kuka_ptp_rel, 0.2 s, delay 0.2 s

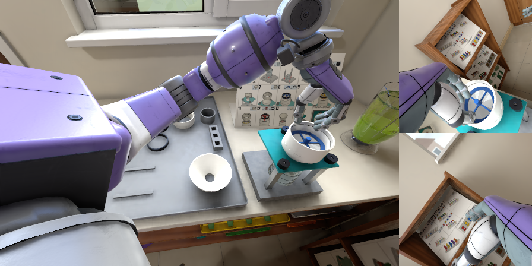R joints -38 16 4 130 67 41 43, 263 -314 94, 98 21 0, 21 -98 0, 96, tips 15 -12 123, 21 106 124, 4 106 125, -13 107 122. L joints 89 34 -34 102 78 -94 -17, 524 106 247, 4 2 -100, -38 93 0, 26, tips 15 -26 125, 21 -67 125, 4 -67 126, -13 -67 122. Torso joints 396. Base. Head 50 46. Camera 148 62 496, 45 53 -72, 76 -65 0

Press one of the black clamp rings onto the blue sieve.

R: PTP_REL {A1 0.03, A2 -0.08, A3 -0.07, A4 0.07, A5 -0.03, A6 -0.03, A7 -0.16}
L: PTP_REL {A1 -0.06, A2 0.09, A3 0.07, A4 -0.05, A5 0.07, A6 0.03, A7 -0.13}
SET_base({forward 20.2, left -26.0, turn_left 6.16})
